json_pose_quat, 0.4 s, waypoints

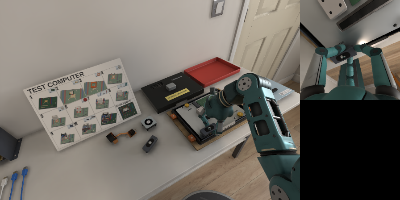R 296 138 48, 0 -1 -100, -21 -98 1, 26, tips 0 -23 152, 18 10 151, -19 11 152. Base. Camera -114 183 559, 65 36 -67, 37 -92 -13
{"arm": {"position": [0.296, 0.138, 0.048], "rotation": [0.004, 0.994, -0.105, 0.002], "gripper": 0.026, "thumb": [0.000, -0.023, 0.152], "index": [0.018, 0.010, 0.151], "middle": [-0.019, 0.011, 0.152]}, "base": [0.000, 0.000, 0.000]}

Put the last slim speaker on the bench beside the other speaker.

{"arm": {"position": [0.295, 0.139, 0.064], "rotation": [-0.002, 0.995, -0.105, 0.002], "gripper": 0.012, "thumb": [0.000, 0.002, 0.139], "index": [-0.012, -0.007, 0.130], "middle": [0.013, -0.007, 0.130]}}
